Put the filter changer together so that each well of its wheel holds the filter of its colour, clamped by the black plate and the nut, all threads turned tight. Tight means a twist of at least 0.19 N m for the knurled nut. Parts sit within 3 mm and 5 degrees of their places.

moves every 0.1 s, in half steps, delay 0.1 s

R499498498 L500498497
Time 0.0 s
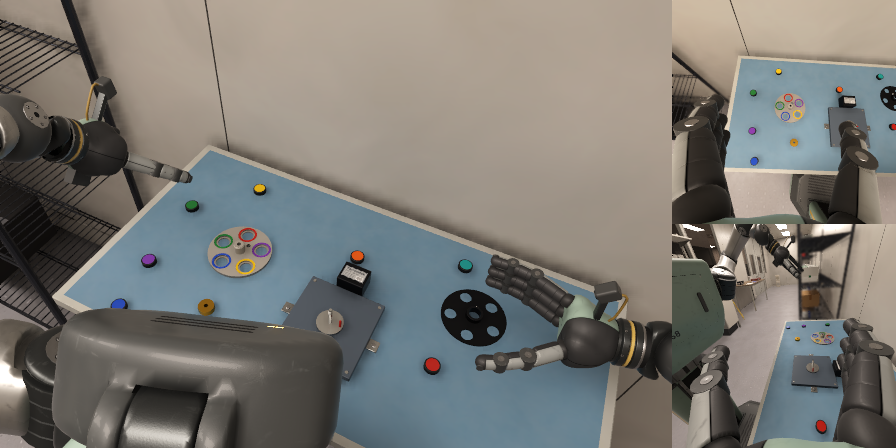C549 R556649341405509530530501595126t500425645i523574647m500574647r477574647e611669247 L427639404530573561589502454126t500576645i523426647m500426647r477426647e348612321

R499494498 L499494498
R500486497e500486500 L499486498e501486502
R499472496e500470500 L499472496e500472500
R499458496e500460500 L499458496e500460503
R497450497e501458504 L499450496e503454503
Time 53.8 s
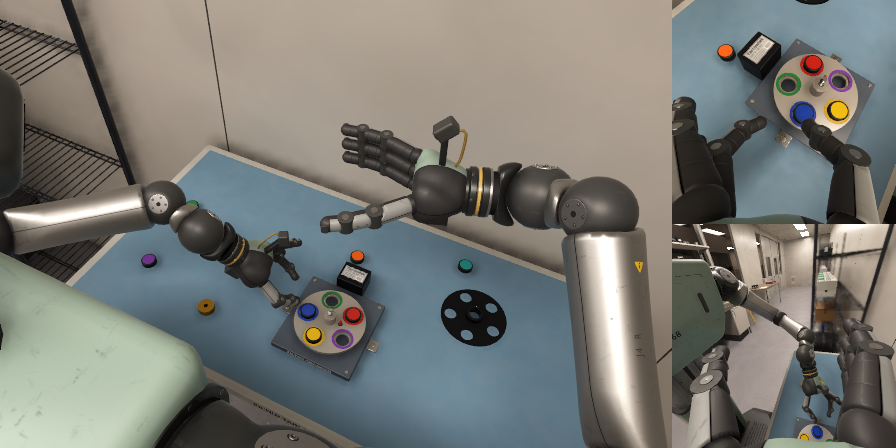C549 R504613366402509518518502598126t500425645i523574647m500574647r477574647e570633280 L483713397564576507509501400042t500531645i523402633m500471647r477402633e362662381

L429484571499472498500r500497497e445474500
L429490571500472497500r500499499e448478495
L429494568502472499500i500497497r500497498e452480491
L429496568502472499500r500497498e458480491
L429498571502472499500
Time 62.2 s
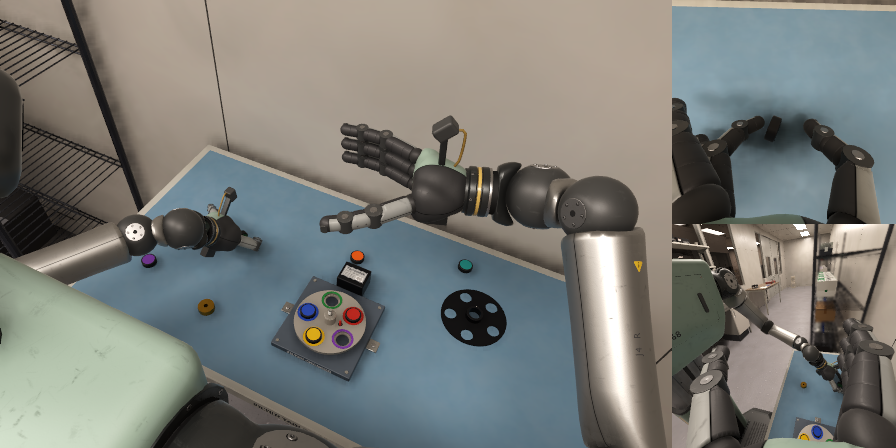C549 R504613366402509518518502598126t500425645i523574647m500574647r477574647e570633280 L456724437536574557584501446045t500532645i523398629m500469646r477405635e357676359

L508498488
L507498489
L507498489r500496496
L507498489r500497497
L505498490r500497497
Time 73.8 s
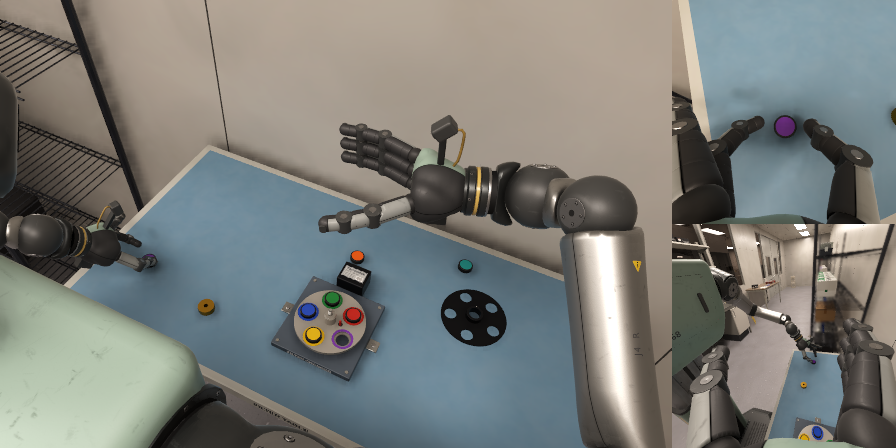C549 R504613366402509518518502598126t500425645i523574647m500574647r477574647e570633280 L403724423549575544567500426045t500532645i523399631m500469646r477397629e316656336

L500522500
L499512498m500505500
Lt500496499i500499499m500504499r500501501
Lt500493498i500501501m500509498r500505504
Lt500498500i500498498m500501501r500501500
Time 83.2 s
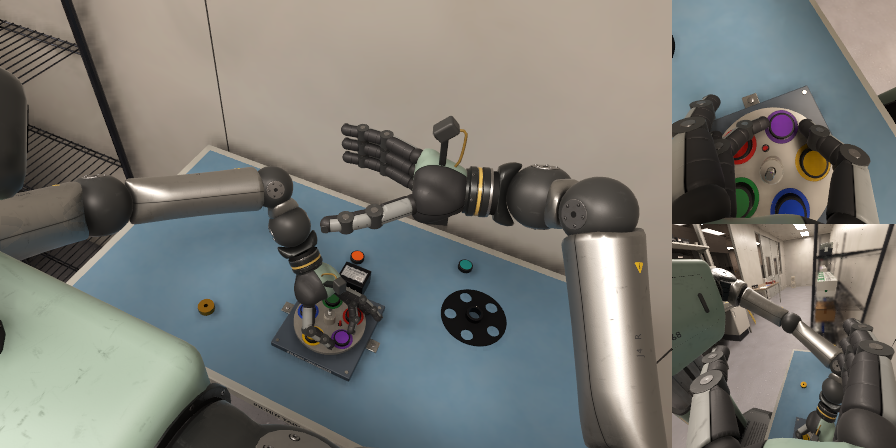C549 R504613366402509518518502598126t500425645i523574647m500574647r477574647e570633280 L507722374540576449420502440034t500526644i523422645m500475646r477417643e409650389

Lr500511505
hold
Lr500512505
hold
Lr500513505
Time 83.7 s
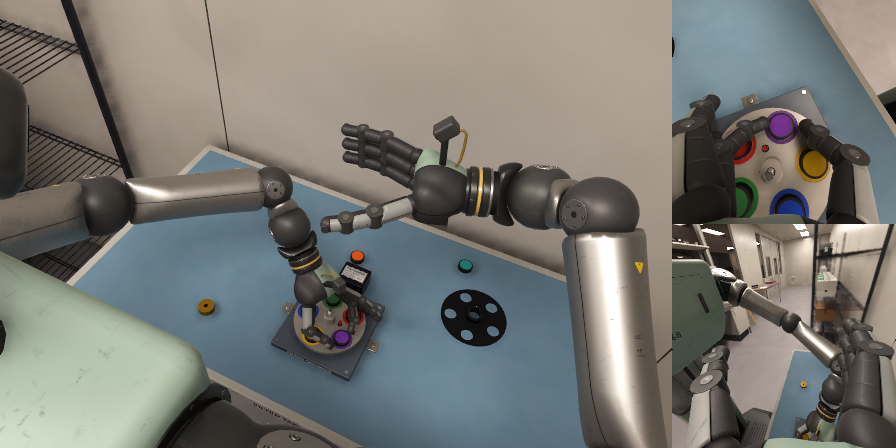C549 R504613366402509518518502598126t500425645i523574647m500574647r477574647e570633280 L507721374540576449420502441034t500526644i523422645m500475646r477418643e409650389

hold
hold
Ri500505498r500505498 Lr500512505
Ri500514493r500514493
Ri500523487r500523487 Lr500513506
hold
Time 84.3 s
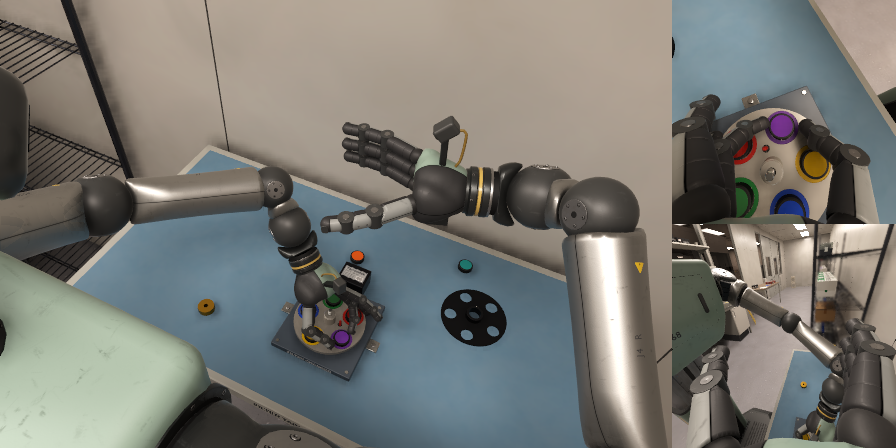C549 R505613366402509518518502598126t500425645i523579645m500574647r477579645e570633280 L507721374540576449419502441034t500526644i523422645m500475646r477419643e409650389

Ri500513491r500513491
Ri500509493r500509493
hold
hold
hold
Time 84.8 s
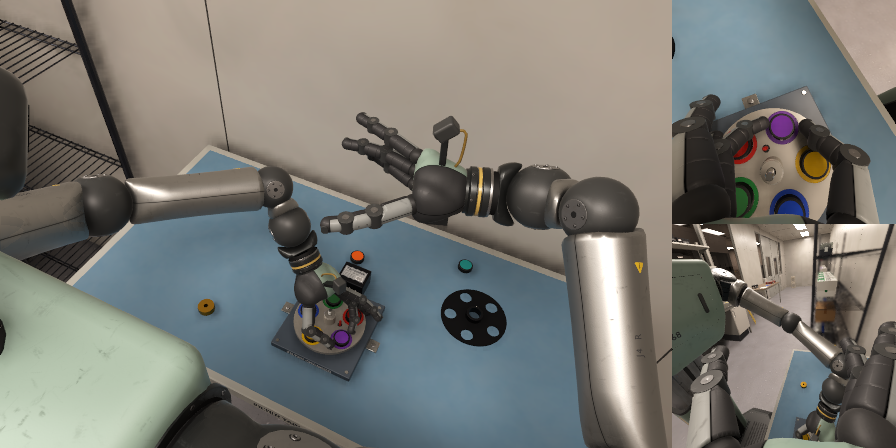C549 R504613366402509518518502598126t500424645i523602630m500574647r477602630e570633280 L507721374540576449419503441034t500526644i523422645m500475646r477419644e409650389

R511520504500504497500t500501500 L489472499r500513506
R529544509499508493500t500504500m500496500 L483442504498496504500e481470524
R546562513497512490500t500507500m500493500 L472422513498488501500r500511504e454470532
R554568517498514489500t500510500m500490500 L460414521499480498500i500492496r500488494e428480530
R558572519497516487500t500511500m500490500 L444422530499474498500t500501501i500486493r500482491e413478530
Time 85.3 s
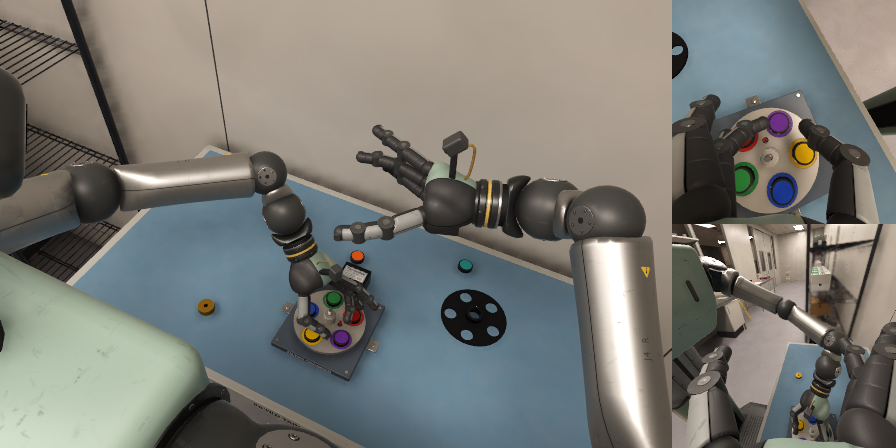C549 R511621368404513523523502597124t500428645i523603629m500569647r477603629e571631277 L504711376541576450422501437034t500526644i523422645m500475646r477431649e403646394

R558572519495516485500t500509500m500490500 L435430538499472498500i500486492r500475486e405476524
R559570520494518484500t500507499m500489499 L426442543499472498500i500487491m500499501r500485491
R562572520494518484500t500506499m500489499 L418452546499470498500i500488491r500487491
R562570520494518484500t500506500m500489500 L417462548499470498500r500490492
R564570522494520484500t500507500m500490500 L414466550499470498500i500494496
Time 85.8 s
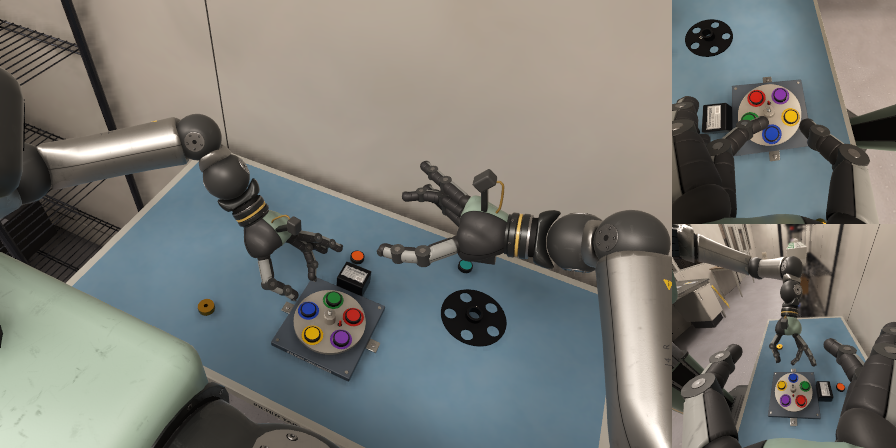C549 R528642374411526536538502592094t500441645i523603629m500553646r477603629e573628273 L487694386554576463442502419036t500527645i523404634m500474647r477405635e375642398

R562568520493522482500t500508500m500489500 L413474549499470498500i500497498
R564570519491522484500t500509500m500489500 L411478550499468498500
R559568520491520484500t500509500m500488500 L413484549499470498500
R559570520491522484500t500509500m500495500 L412488551500470497500
R559572520489522484500t500509500m500495500 L411492553500468497500
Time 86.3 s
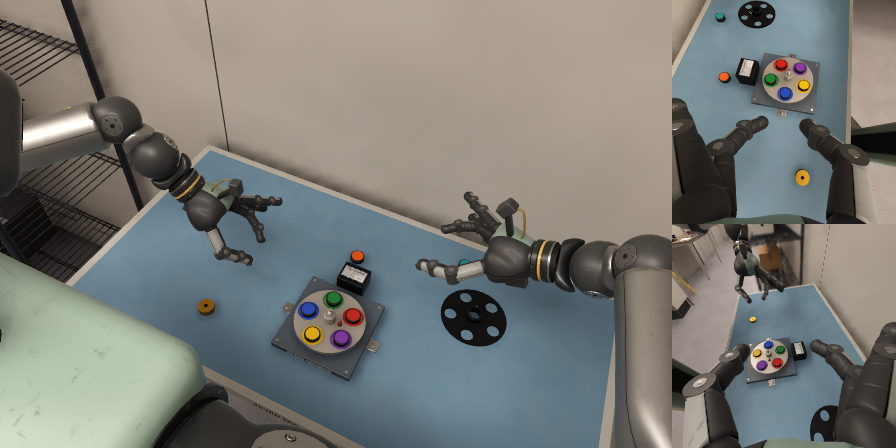C549 R547662380424542550555501583068t500451645i523603629m500537646r477603629e573628274 L464687401564574480468502405036t500527645i523398630m500474647r477398629e347638391

R559574520489522484500t500508499m500496500 L410496551499466498500
R558574521489524484500t500509499m500497500 L411500550500466497500
R555576518487524485500t500502500m500499500 L415504549502466499500
R554580517485524486500t500505499i500499501m500490498r500499501 L418508546502464499500
R551582517487522488500t500501500i500499500m500499500r500499500 L427512541500466497500
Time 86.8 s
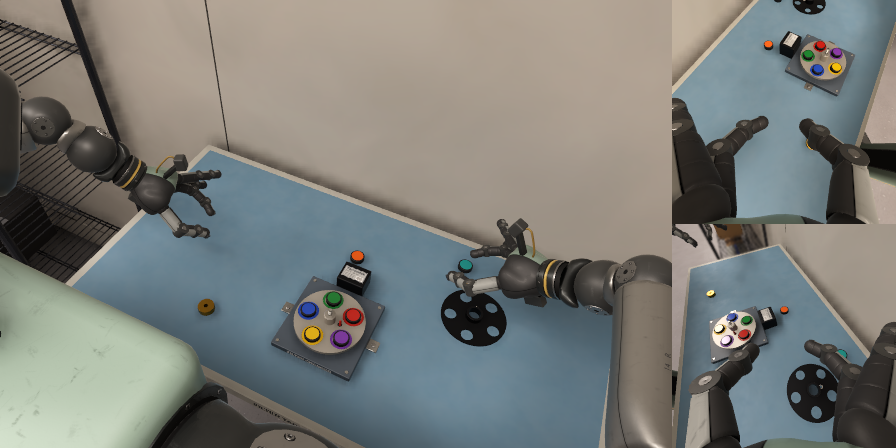C549 R564684386442557558571501570052t500462645i523603629m500532647r477603629e571631278 L440687416568573501500502400036t500527645i523398629m500474647r477398629e325629379

R544584515487522488500t500504500 L442522531500468497500
R541588515487522488500t500505500m500497500 L456526525502470499500
R532586512487520488500t500511498i500499500m500485496r500499500 L476516512502482499500
R522582507487518490500t500502500i500504496m500502500r500504496e487518527
R513570502492512494500 L500498497500500500500
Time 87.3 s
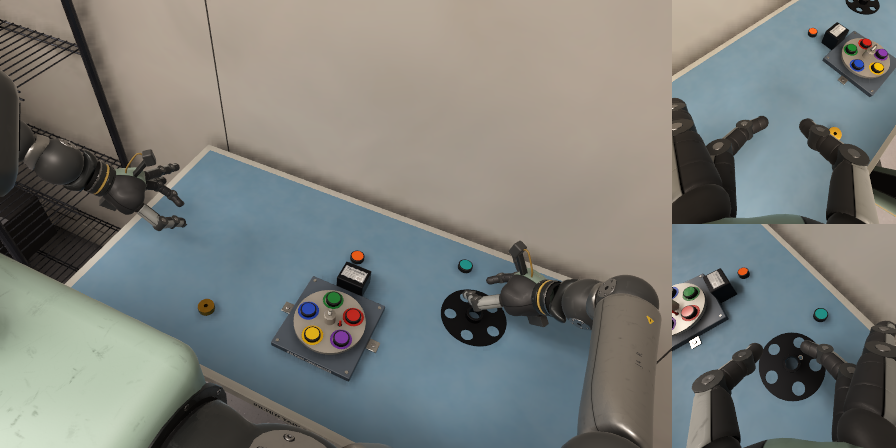C549 R576708390461570559584500555039t500468644i523597634m500524645r477597634e568637285 L426692425567572520527502404036t500527645i523398629m500474647r477398629e315622371

R506556500496508495500m500510502
R502530499
R497510497
hold
hold
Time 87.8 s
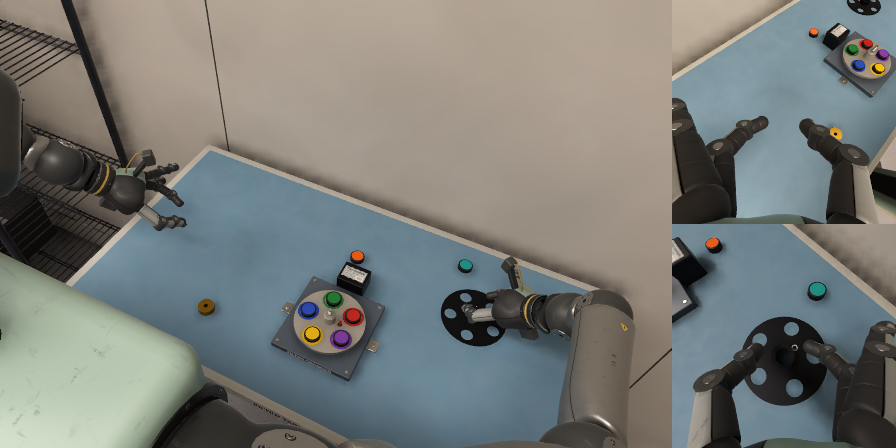C549 R578720391467574558587500549045t500468644i523598633m500530646r477598633e566640289 L426692424567572520527502404036t500527645i523398629m500474647r477398629e315622371

hold
hold
R499496498 L502500499
R497494497 L503500497
hold
hold
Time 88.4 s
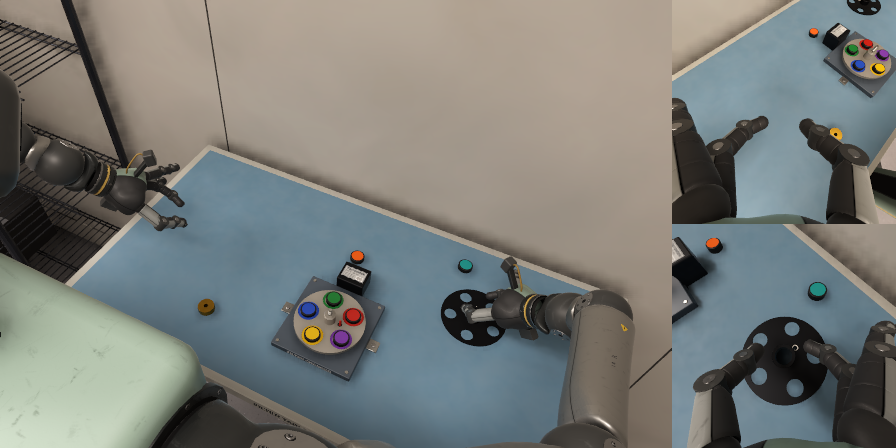C549 R578720391467574559587500549046t500468644i523598633m500531646r477598633e566640288 L427692425567572520527502404036t500527645i523398629m500474647r477398629e315622372

R499498498
hold
R500510497
R502530493500500497500
R501538492t500503500m500497500
R502536493t500504500m500495500
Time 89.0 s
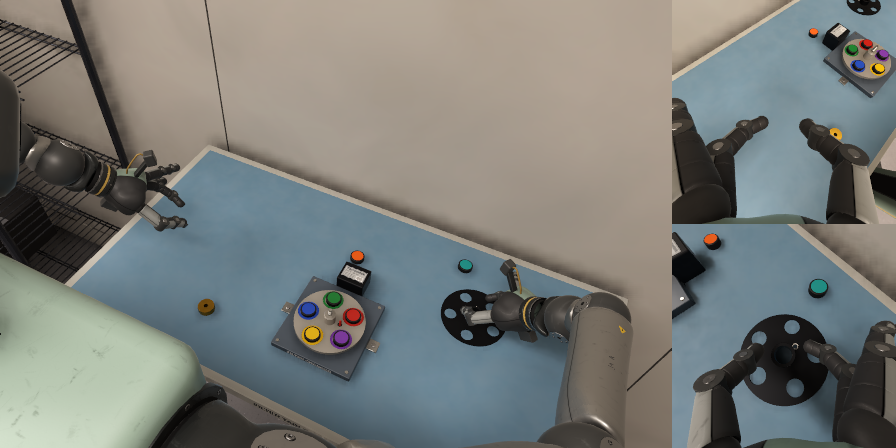C549 R579723391468574559587499549046t500468644i523598633m500531646r477598633e565641289 L427692424567572520527502404036t500527645i523398629m500474647r477398629e315622372

R499524496m500496500
R499508498m500496499
Rt500508498i500503498m500489497r500503498
Rt500502500i500505496m500500501r500505496
Rt500503500i500504497m500496500r500504497
